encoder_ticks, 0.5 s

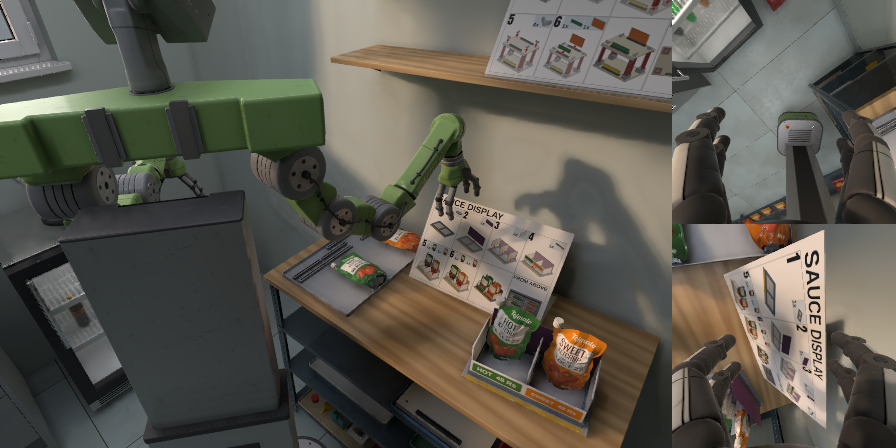R joints 60 30 20 79 113 151 114, 349 -695 295, 7 -26 -96, 50 -83 26, 107, tips 18 -62 146, 18 61 147, -18 62 147, -18 -61 146. L joints -3 21 66 23 126 140 -142, 613 172 279, 0 0 -100, 0 -100 0, 126, tips 18 74 147, 18 -74 147, -18 -74 147, -18 74 147. Torso joints 831. Base. Camera -661 -196 931, 83 -10 -54, -15 -99 -5
2731,2394,2276,2946,3328,3772,3346,107,18,-62,146,18,61,147,-18,62,147,-18,-61,146,2019,2283,2799,2304,3480,3644,437,126,18,74,147,18,-74,147,-18,-74,147,-18,74,147,831,0,0,2048

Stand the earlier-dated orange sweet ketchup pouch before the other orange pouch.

2734,2394,2276,2947,3331,3772,3344,107,18,-62,146,18,61,147,-18,62,147,-18,-62,147,2018,2275,2808,2305,3477,3648,435,126,18,74,147,18,-74,147,-18,-74,147,-18,74,147,831,93,38,2110
